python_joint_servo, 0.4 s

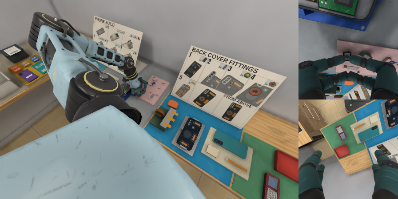R joints 106 31 -91 74 -79 101 134, 544 -163 332, 0 0 -100, 0 100 0, 112, tips 19 -66 131, 19 66 131, -19 66 131, -19 -66 131. L joints 56 104 -101 102 -58 37 8, 302 478 24, 22 -32 -92, 81 58 0, 6, tips 19 9 109, 19 -13 109, -19 -7 108, -19 6 108. Torso joints 737. Base. Head 58 55. Camera 91 63 624, 30 48 -82, 85 -53 0
right.servo_j([1.848, 0.540, -1.583, 1.296, -1.375, 1.759, 2.343])
right.gripper.move(0.112)
right.move_thumb(0.019, -0.066, 0.131)
right.move_index(0.019, 0.066, 0.131)
right.move_middle(-0.019, 0.066, 0.131)
right.move_ring(-0.019, -0.066, 0.131)
left.servo_j([0.982, 1.814, -1.758, 1.779, -1.019, 0.654, 0.148])
left.gripper.move(0.006)
left.move_thumb(0.019, 0.009, 0.109)
left.move_index(0.019, -0.013, 0.109)
left.move_middle(-0.019, -0.007, 0.108)
left.move_ring(-0.019, 0.006, 0.108)
torso.move(0.737)
base.move(0.000, 0.000, 0.000)
head.move(1.012, 0.961)

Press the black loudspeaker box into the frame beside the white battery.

right.servo_j([1.848, 0.540, -1.583, 1.296, -1.375, 1.759, 2.344])
left.servo_j([0.896, 1.680, -1.545, 1.858, -1.587, 0.835, 0.768])
left.gripper.move(0.000)
left.move_thumb(0.019, 0.007, 0.108)
left.move_index(0.019, -0.008, 0.106)
left.move_middle(-0.019, -0.005, 0.106)
left.move_ring(-0.019, 0.005, 0.106)
